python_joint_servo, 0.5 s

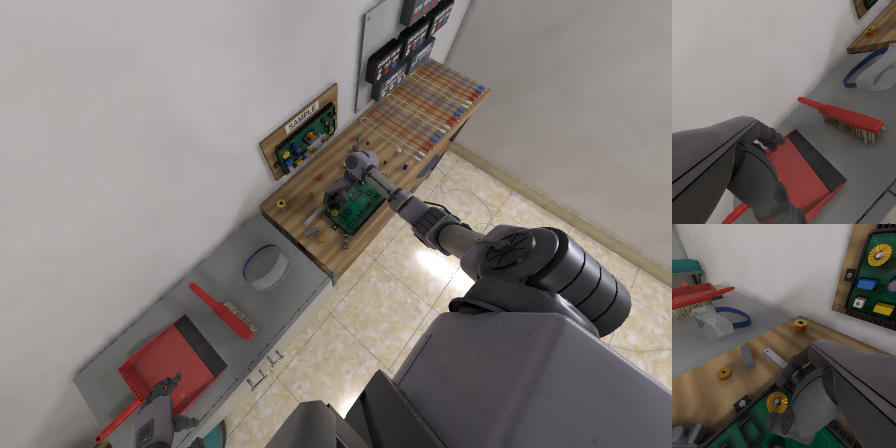R joints 13 25 75 66 -80 -27, 450 -321 860, -37 42 -83, 86 49 -13, 19, tips 15 23 124, 23 70 125, 5 43 71, -11 40 63, -27 39 55. L joints -35 46 131 16 -51 25, 345 373 975, 6 7 -100, -98 17 -5, 96, tips 15 12 123, 26 -105 124, 5 -106 125, -16 -106 122, -40 -102 103. Torso joints 578. Base. Camera 197 -42 1666, 24 -27 -93, -75 -66 0
right.servo_j([0.220, 0.442, 1.303, 1.149, -1.399, -0.472])
right.gripper.move(0.019)
right.move_thumb(0.015, 0.023, 0.124)
right.move_index(0.023, 0.070, 0.125)
right.move_middle(0.005, 0.043, 0.071)
right.move_ring(-0.011, 0.040, 0.063)
right.move_little(-0.027, 0.039, 0.055)
left.servo_j([-0.619, 0.802, 2.290, 0.282, -0.887, 0.434])
left.gripper.move(0.096)
left.move_thumb(0.015, 0.012, 0.123)
left.move_index(0.026, -0.105, 0.124)
left.move_middle(0.005, -0.106, 0.125)
left.move_ring(-0.016, -0.106, 0.122)
left.move_little(-0.040, -0.102, 0.103)
torso.move(0.578)
base.move(0.000, 0.000, 0.000)

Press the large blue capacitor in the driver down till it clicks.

right.servo_j([-0.013, 0.397, 1.740, 0.779, -1.209, -0.400])
right.move_thumb(0.015, 0.022, 0.124)
right.move_index(0.022, 0.070, 0.125)
right.move_middle(0.005, 0.043, 0.074)
right.move_ring(-0.011, 0.040, 0.066)
right.move_little(-0.027, 0.038, 0.059)
left.servo_j([-0.615, 0.797, 2.290, 0.283, -0.891, 0.429])
